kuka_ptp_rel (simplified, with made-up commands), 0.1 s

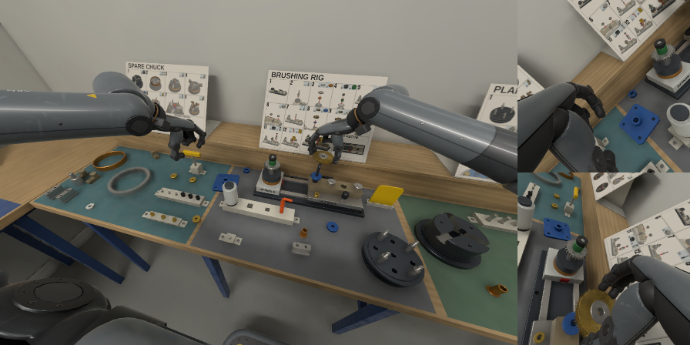R joints 83 57 -67 92 101 -59 -8, 644 -64 1055, -2 -1 -100, 51 86 -1, 65, tips 17 2 124, 27 83 125, 6 83 124, -13 42 57. L joints 29 126 -25 132 103 -40 28, 499 340 1089, 0 0 -100, -98 18 0, 30, tips 17 -15 108, 27 -78 109, 6 -44 75, -13 -41 66. Torso joints 638. Base. Head 15 42. Camera 132 22 1399, 72 19 -67, 26 -97 0

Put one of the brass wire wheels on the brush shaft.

R: PTP_REL {A1 0.00, A2 -0.06, A3 0.00, A4 -0.08, A5 -0.01, A6 -0.02, A7 -0.02}
R: GRIP(49.9)
L: PTP_REL {A1 -0.04, A2 -0.08, A3 0.03, A4 -0.06, A5 -0.04, A6 -0.04, A7 -0.01}
L: GRIP(29.8)
